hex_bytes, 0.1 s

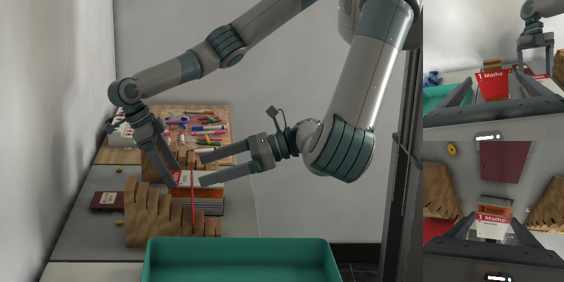R -98 667 1560, 47 88 -2, 4 0 100, 104. L -11 576 1382, -94 33 0, 0 0 100, 128. Base. Camera 760, 0 34 94, 100 -1 0

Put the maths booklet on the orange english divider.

8127FF81380080080040380180181B800800800007800800800
